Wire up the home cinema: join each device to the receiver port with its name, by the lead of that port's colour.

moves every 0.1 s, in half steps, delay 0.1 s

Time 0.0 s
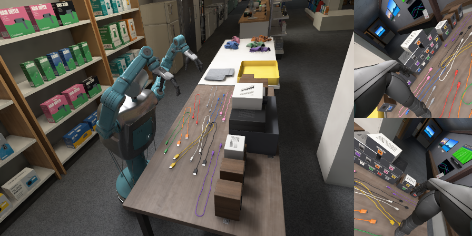C533 R477619501500600500583500444096t515488623i521606624m504606625e413607468 L516630608500600500417500556096t515512623i521394624m504394625e464632662

hold
Lm500502500
Li498500500m500519499
Li496500500m500544485
Li495500500m501555462
Lm502541456
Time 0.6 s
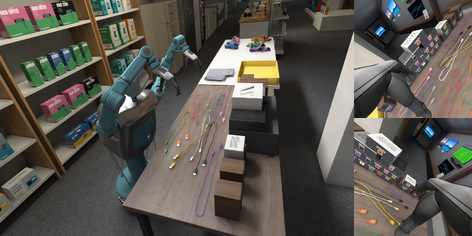C533 R477619501500600500583500444096t515488623i521606624m504606625e413607468 L516630608500600500417500556086t515512623i518395624m504428617e464632662

Li498500500m502518469
Lm501504487
Lm500501494
Lm500500495
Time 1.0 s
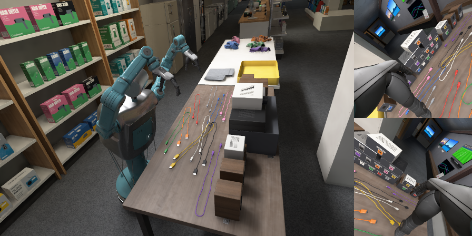C533 R477619501500600500583500444096t515488623i521606624m504606625e413607468 L516630608500600500417500556072t515512623i516395624m506456579e464632662

Rm500498500
Ri498500500m500481499
Ri496500500m500456485
Ri495500500m501445462
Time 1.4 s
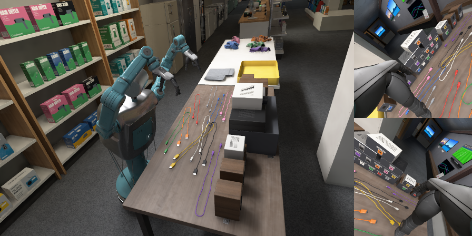C533 R477619501500600500583500444096t515488623i520606624m504594625e413607468 L516630608500600500417500556072t515512623i516395624m506456574e464632662

Rm502459456
Ri498500500m502482469
Rm501496487
Rm500499493
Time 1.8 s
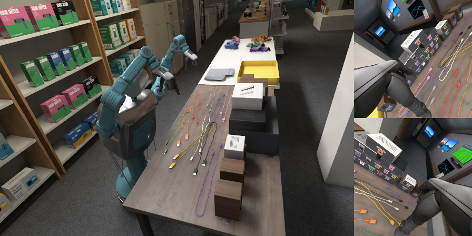C533 R477619501500600500583500444071t515488623i516604624m506544580e413607468 L516630608500600500417500556072t515512623i516395624m506456574e464632662

Rm500500495
R498496500 L500496500
R498488502e500492502 L498488502e502492502
R496476502e500482504 L496476502e502480506
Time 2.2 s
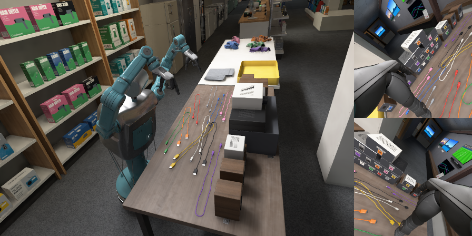C533 R477619501500600500583500444072t515488623i516605624m506544574e413606468 L516630608500600500417500556072t515512623i516395624m506456574e464632662

R496464502e497472506 L496466502e498468506
R496456502500500498500e495466510 L496458502500500498500e494458504
R498450502e493462517 L498450500e492450503
R498450500e493460517 L500450500e492448501
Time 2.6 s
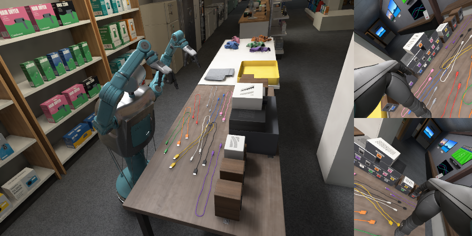C533 R476610501501600500583499444072t515488623i516605624m506544574e412601470 L515622609501600500417501556072t515512623i516394624m506456574e464625663

R500456500e493462513 L500456500e494452502
R500460500e493462511 L500460500e494456504
R500464500e493464509 L500464500498500500500e493456507
R500462500e493462511 L500462500e492456505
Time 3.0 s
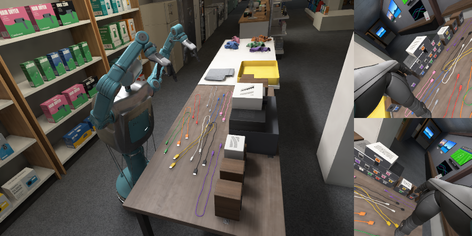C533 R476600501501600500583499444072t515488623i516605624m506544574e410593473 L515612609501600500417501556072t515512623i516394624m506456574e462614663

R500462500e493464511 L500460500e494456504
R500462500e495464510 L500462500e494456504
R502460500e495462510 L500460500e494454502
R502458500e493460513 L500458500e494450502
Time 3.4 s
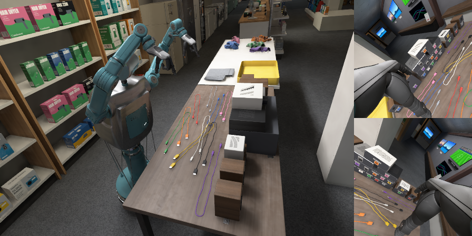C533 R476592501501600500583499444072t515488623i516605624m506544574e409585475 L515604609501600499417501556072t515512623i516394624m506456574e461605664

R500460500e493460511 L500460500e494452502
R500462500e493462511 L502462500e494454502
R502462500e495462512 L502460500e494454500
R502464498e495464510 L502462500e496456502
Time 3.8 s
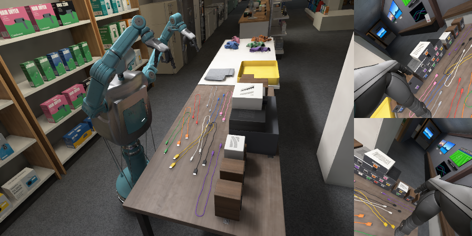C533 R476583501501600500583499444072t515488623i516605624m506544574e407576478 L515595609501600500417501556072t515512623i516394624m506456574e459594664

R502462498e495464510 L502462500e496456502
R502462498e497464508 L502464498e496456502
R502462500e497462510 L500462498e496454502
R502462500500500500500e495462510 L500462500e498454500
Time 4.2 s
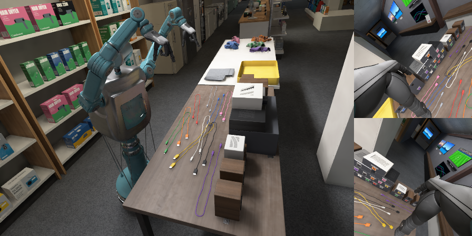C533 R477575501501600500583499444072t515488623i516605624m506544574e406569480 L515586609501600500417501556072t515512623i516394624m506456574e458585664

R502464498e497464510 L502464500500500500500e498456500
R502470498e496466504 L504470498e500460502
R502480498e498472498 L504480498e502470504
R502492498500500502500e500486498 L502490498502500502500e504486504
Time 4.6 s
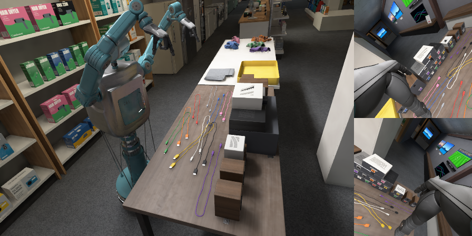C533 R477568501501600500583500444072t515488623i516605624m506544574e405561482 L516579608501600500417501556072t515512623i516394624m506456574e457575665

Le504496500
L502500500500500500500
R500498500
hold
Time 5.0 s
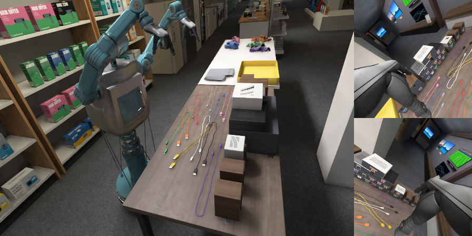C533 R478568500499600500583501444072t515488623i516605624m506544574e406559481 L516579608500600500417500556072t515512623i516394624m506456574e458574665

hold
R502500502502500498500
R504506506506498498500
R509512513516496499500
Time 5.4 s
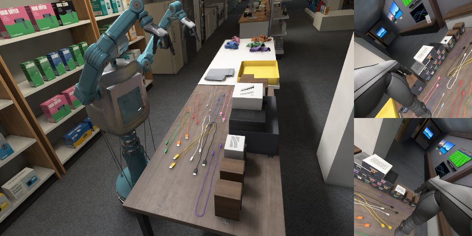C533 R478568501500600501583500444072t515488623i516605624m506544574e405559481 L516579608500600500417500556072t515512623i516394624m506456574e458574665

R512518521526494498500e502514480
R514524529538492495500e499520468
R515528539550490494500e501528458
R512526549562492497500e502536454
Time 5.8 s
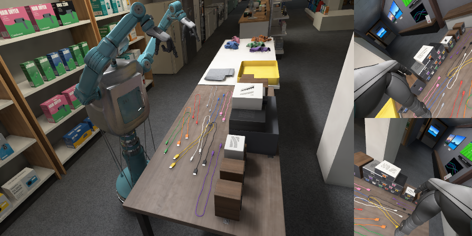C533 R480572507502597523586510450072t515488623i516605624m506544574e406562477 L516579608500600500417500556072t515512623i516394624m506456574e458574665

R507518556572494500500e502542450
R499508560585496503500e499552442
R491492557597500508500e495560436
R482472546606504517500e491566437
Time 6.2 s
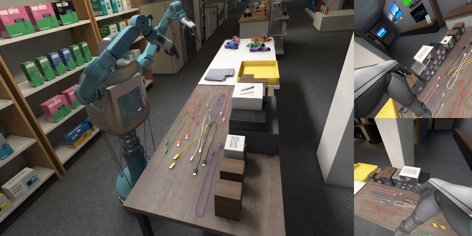C533 R481574521499570572587535466072t515488623i516605624m506544574e407571466 L516579608500600500417500556072t515512623i516394624m506456574e458574665

R474452528615506527500e485576435
R470436504623508536500e477584434
R472428472628510548500e471592436
R477428438631510560500e461594441
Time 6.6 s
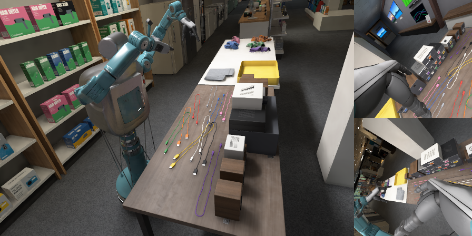C533 R476560527498491600574567507072t515488623i516605624m506544574e403586452 L516579608500600500417500556072t515512623i516394624m506456574e458574665

R486436403634506569500e452592448
R496458374637504577500e444594454
R504490353635500583500e437592461
R511530345634498587500e427588468
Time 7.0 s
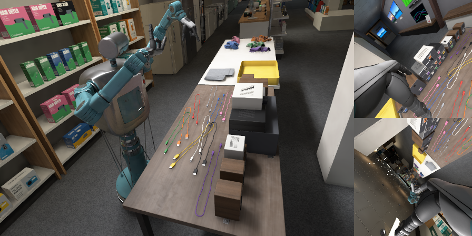C533 R475546503531418549539558572072t515488623i516605624m506544574e393606441 L516579608500600500417500556072t515512623i516394624m506456574e458574665

R518572346632496592500e422580476
R512612357630496592500
R504652371628498592500
R489686391624504594500
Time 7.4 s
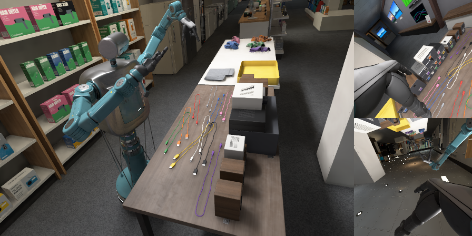C533 R480566468583448477519488597072t515488623i516605624m506544574e377622435 L516579608500600500417500556072t515512623i516394624m506456574e458574665

R466714406616514595500e394534501
R439726419604526592500
R414718431587534585500
R397692440570540577500
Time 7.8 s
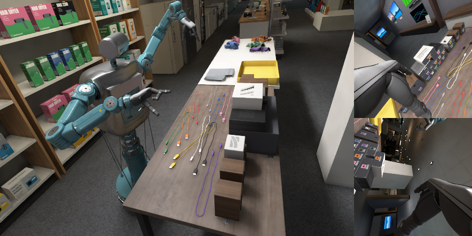C533 R471615448582539459557444560072t515488623i516605624m506544574e354630435 L516579608500600500417500556072t515512623i516394624m506456574e458574665

R387664447554540568500
R386638455539540561500
R389612463530538554500
R395588470524534546500
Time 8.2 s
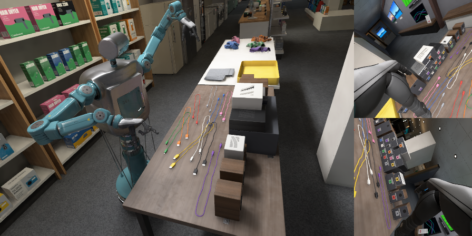C533 R445650437539584463592466519072t515488623i516605624m506544574e334623438 L516579608500600500417500556072t515512623i516394624m506456574e458574665

R404570478519530539500
R418554485515526533500
R433540489510522527500
R449526494506516522500
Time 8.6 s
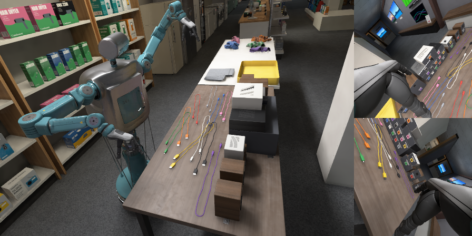C533 R424665433507595470599491495072t515488623i516605624m506544574e325615442 L516579608500600500417500556072t515512623i516394624m506456574e458574665

R466516497503510514500
R482508497503506508500
hold
hold
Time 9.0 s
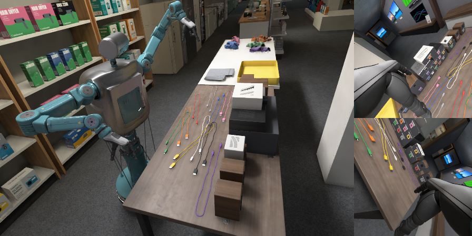C533 R417668432496596473599500488072t515488623i516605624m506544574e323613443 L516579608500600500417500556072t515512623i516394624m506456574e458574665

hold
hold
L500502500
L504508502
L515524507502498502500
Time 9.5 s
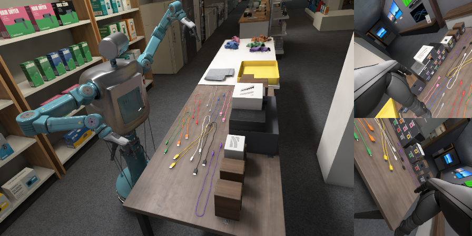C533 R417668432496596473599500488072t515488623i516605624m506544574e323613443 L516579608500600500417500556072t515512623i516394624m506456574e458574665

L525546512504496502500e505516508
L531568514504494504500e505524512
L535588515506494503500e509532515
L537606513508498505500e513540517
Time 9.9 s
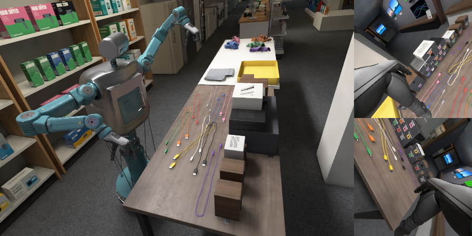C533 R417668432497596473599500488072t515488623i516605624m506544574e323613443 L521590611498600503415497553072t515512623i516394624m506456574e459577667

L533622507508502505500e517546515
L526636498509506507500e519552512
L515646487509510507500e521554510
L508650477510514503500e523558508
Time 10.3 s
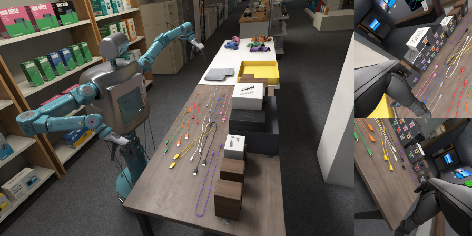C533 R417668432496596473599500488072t515488623i516605624m506544574e323613443 L528618612493599510417489554072t515512623i516394624m506456574e463587670

L509650467513520491500e526558502
L506642453514528479500e524550498
L495624440510536475500e522546496
L479604434504538478500e520542494
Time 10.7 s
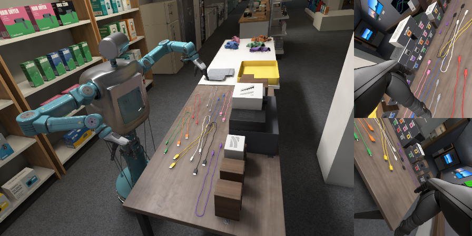C533 R417668432496596473599500488072t515488623i516605624m506544574e323613443 L530649604504598519426490567072t515512623i516394624m506456574e468599671

L469584434501538482500e516538497
L463564441497534486500e512530497
L466544453495528488500
L475528468497518492500
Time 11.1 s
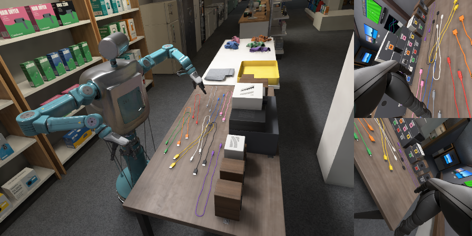C533 R417668432496596473599500488072t515488623i516605624m506544574e323613443 L524665591521596516446498584072t515512623i516394624m506456574e472608669

L487514483498510498500
hold
L500500502500500500500
L500500502
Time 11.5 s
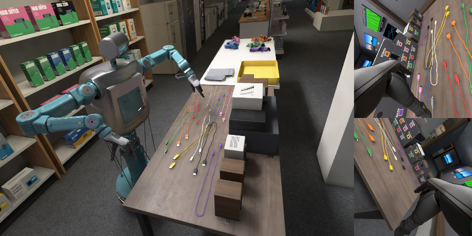C533 R417668432496596473599500488072t515488623i516605624m506544574e323613443 L521668587524596513452500587072t515512623i516394624m506456574e473610669

hold
R509504507498502500500t500505501i500496501
R530512522496504500500t500510501i500490501
R553524538494506500500t500512501i500489501
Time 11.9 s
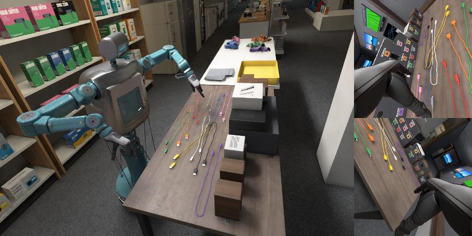C533 R419669433496596472599500487068t515491624i516603625m506544574e324614442 L521668588524596514451500587072t515512623i516394624m506456574e473610669

R577532554492510501500t500511499i499487496
R590538565488516503500t500511494i499487489
R596538568484518503500t500512487i501486483
R598538570482520503500t500511484i501489487
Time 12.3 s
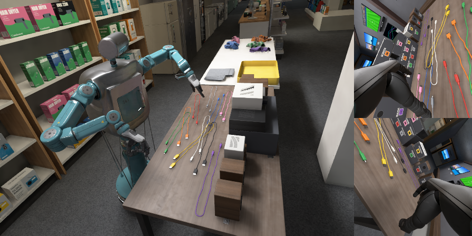C533 R435676445492594466598500478042t515507621i515583618m506544574e344635438 L521668587524596514451500587072t515512623i516394624m506456574e473610669

R598540572480522506500t501509488i502490493e668580542
R598540574480522506500i500497498e663560557
R600540574481522508500t500503498i500497500e652544572
R598540572483522507500t500505499e642530587
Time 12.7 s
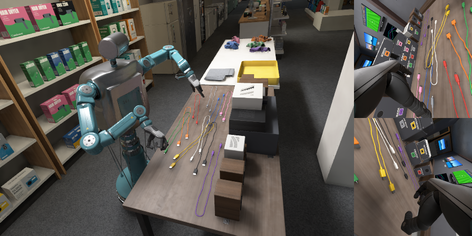C533 R455684460482588456593500462026t516517607i517573608m506544574e379653446 L521668587524596514451500587072t515512623i516394624m506456574e473610669

R598540572485520507500t500506498i501494498m500500499e628516596
R596540572485518507500t500501500i500499500m500499500e615504603
R594540569489514507500t500501500i500497499
R585536561492510505500t501509498i502491497m500500498
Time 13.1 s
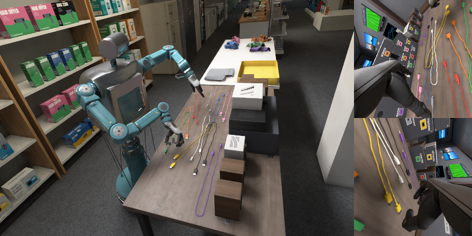C533 R476692475469580449586500449020t516521606i517570607m506543574e407657467 L521668588524596514451500587072t515512623i516394624m506456574e473610669

R564530547494506502500t501501500i500502500m500501500e563478579
R540518529496504500500e540474547
R519510510t500496501
Ri499502501m500500501
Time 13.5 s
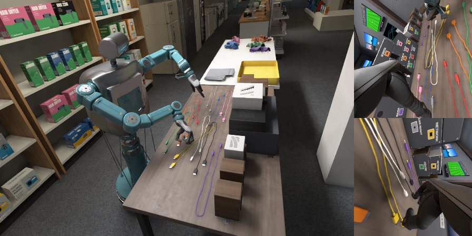C533 R487697483465577447583500444019t517523606i517571607m506544574e421653485 L521668588524596514451500587072t515512623i516394624m506456574e473610669

R500502500
hold
B500502501
B501509504
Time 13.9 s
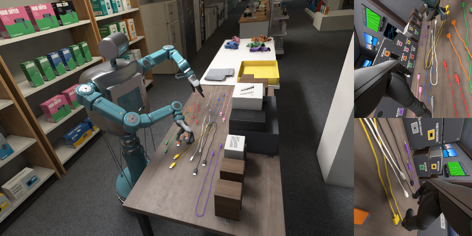C533 R488697483465578447583500444020t517523606i517572608m506544574e421652485 L521668588524596514451500587072t515512623i516394624m506456574e473610669

B503520508
B504531513
B505541517
B506549521
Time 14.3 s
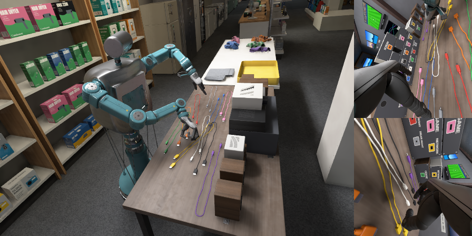C533 R497697494467578447585500447020t517523606i517572608m506544574e428652492 L527668599524596514449500586072t515512623i516394624m506456574e476610677

B507556524
B508561526
B508564527
B507565527
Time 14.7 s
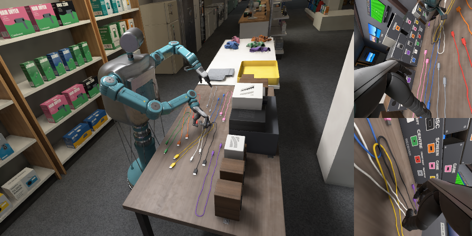C533 R519697523471578444588500453020t517523606i517572608m506544574e449652514 L541668630523596516442500582072t515512623i516394624m506456574e483610702

B507564527
B507561526
B507556524
B506550521
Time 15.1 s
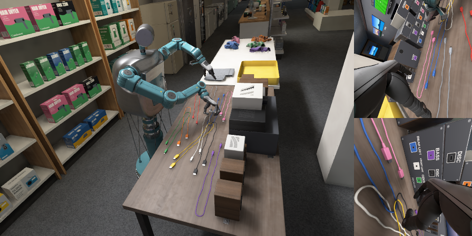C533 R540697556475578442592500461020t517523606i517572608m506544574e472652543 L554668665521596518436500577072t515512623i516394624m506456574e490610732

B505542518
B504533514
B503522510
B502511505
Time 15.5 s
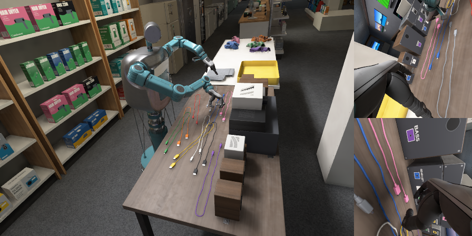C533 R551697578478577441594500466020t517523606i517572608m506544574e486652563 L560668687520596519432500573072t515512623i516394624m506456574e493610753

hold
hold
hold
hold
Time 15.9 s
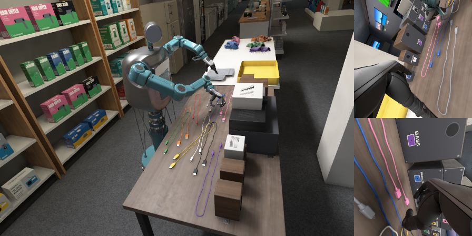C533 R552697579479578441594500466020t517523606i517572608m506544574e488652566 L560668689520596519432500573072t515512623i516394624m506456574e493610756

hold
hold
hold
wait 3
R510512497e504492504
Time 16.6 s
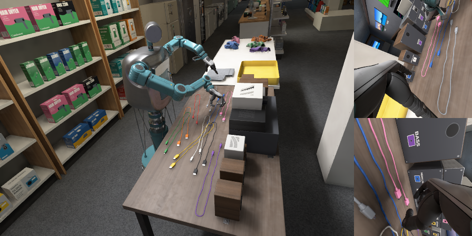C533 R552697580479578441594500466020t517523606i517572608m506544574e488652565 L560668689520596519432500573072t515512623i516394624m506456574e493610756

R522524494500498500500t500506499i501493498m500500498e509486509
R528532494500496500500t500502500i500498500m500499500e511484515
R530538494500494500500t500506499i501494498m500500499e510486519
R522540496t501514496i502488495m500500497
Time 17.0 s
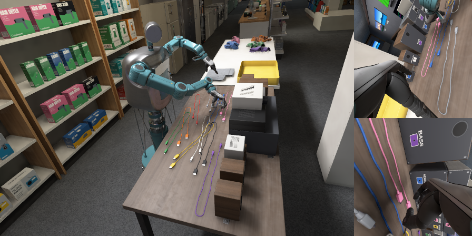C533 R556702579479577440594500467015t517526606i517568607m506544573e489650568 L560668689520596519432500573072t515512623i516394624m506456574e493610756

R514536497t500499500i500499500m500500501
R506532500i499505502
R500524500m500500502
R498514500t500497501
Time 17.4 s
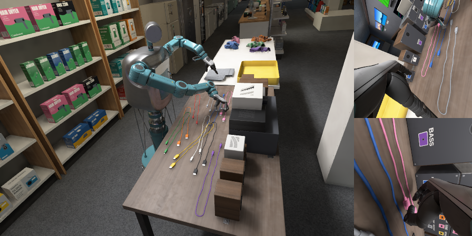C533 R560709578480577440595500469010t517529605i518565606m506543574e489650573 L560668689520596519432500573072t515512623i516394624m506456574e493610756

Rt500499501
hold
hold
hold
R500504500
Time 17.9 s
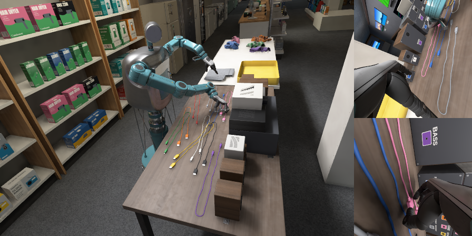C533 R559711578481578440595500469015t517525607i517568607m506543574e489651573 L560668689520596519432500573072t515512623i516394624m506456574e493610756

R502508500
R500508500
R500506500
R500504500
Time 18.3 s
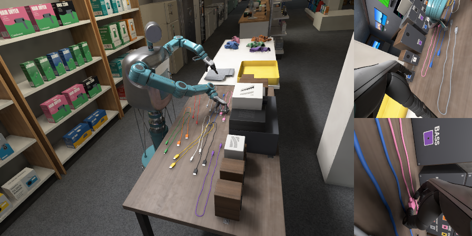C533 R559713578481578440595500469015t517525607i517568607m506543574e489651574 L560668689520596519432500573072t515512623i516394624m506456574e493610756

R500506500
R500508500
R500508500
R500500500
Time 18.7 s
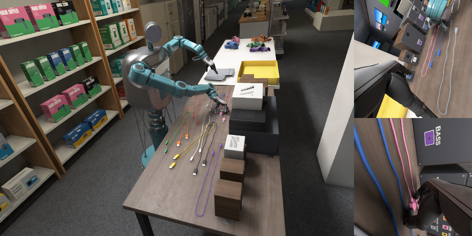C533 R559713578481578440595500469015t516526606i517568607m506543574e489651575 L560668689520596519432500573072t515512623i516394624m506456574e493610756

hold
R500500498t502499500
hold
hold
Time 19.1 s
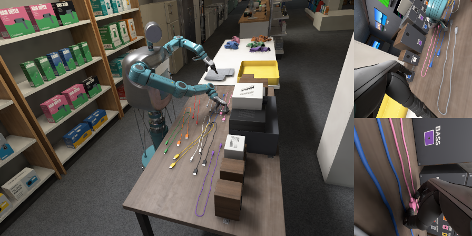C533 R559713578481578440595500469016t517525606i517568607m506543574e489651575 L560668689520596519432500573072t515512623i516394624m506456574e493610756

hold
Rt501504500i501496500
R498502498
R498500498t500504500i500495500
Rt500503500i500496500
R502500498500500500500t500503500i500496500
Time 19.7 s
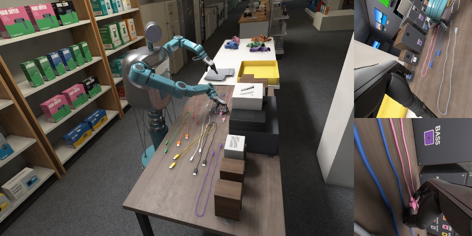C533 R559713578481578440595500469011t517528606i518565607m506543574e489652574 L560668689520596519432500573072t515512623i516394624m506456574e493610756

R502496498i501495500
R500478498500498500500t501503500i501495500
R498458496500496500500t501504498i501495498
R496450494500482500500t502516492i503486491m500500497
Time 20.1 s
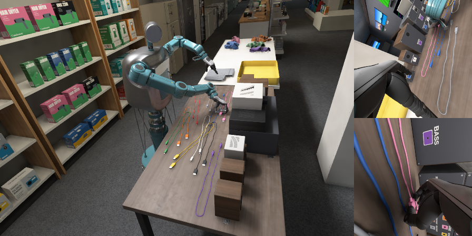C533 R559711578481578440595500470007t517530607i518561608m506543574e489651572 L560668689520596519432500573072t515512623i516394624m506456574e493610756

R493452489500470500500t503525485i505478483
R489454483500460500500t503527483i503476481m500500497
R486458481500454500500t504528482i501474480m500500497
R484464479500450502500t505528481i504473480m500500497e474478404
